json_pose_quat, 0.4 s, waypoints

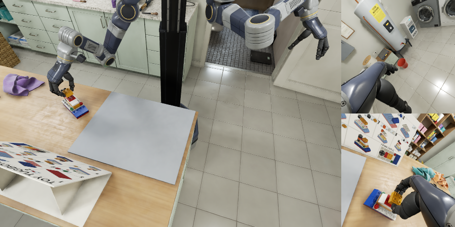R 403 -463 116, 0 0 -100, 76 -65 0, 26, tips 14 26 124, 23 66 125, 6 67 125, -10 44 55, -22 41 51. L 242 589 261, 0 0 -100, -62 -78 -1, 96, tips 15 12 123, 21 -106 124, 4 -106 125, -13 -107 122, -28 -104 102. Base. Camera 1008 10 702, -65 0 -76, -3 100 2
{"right": {"position": [0.403, -0.463, 0.116], "rotation": [0.001, -0.908, -0.419, -0.001], "gripper": 0.026, "thumb": [0.014, 0.026, 0.124], "index": [0.023, 0.066, 0.125], "middle": [0.006, 0.067, 0.125], "ring": [-0.010, 0.044, 0.055], "little": [-0.022, 0.041, 0.051]}, "left": {"position": [0.242, 0.589, 0.261], "rotation": [0.002, -0.944, 0.330, -0.001], "gripper": 0.096, "thumb": [0.015, 0.012, 0.123], "index": [0.021, -0.106, 0.124], "middle": [0.004, -0.106, 0.125], "ring": [-0.013, -0.107, 0.122], "little": [-0.028, -0.104, 0.102]}, "base": [0.000, 0.000, 0.000]}

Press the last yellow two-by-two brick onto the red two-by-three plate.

{"right": {"position": [0.404, -0.461, 0.111], "rotation": [-0.005, -0.911, -0.412, -0.004], "gripper": 0.011, "thumb": [0.016, 0.049, 0.117], "index": [0.022, 0.055, 0.122], "middle": [0.006, 0.056, 0.121], "ring": [-0.010, 0.043, 0.056]}}
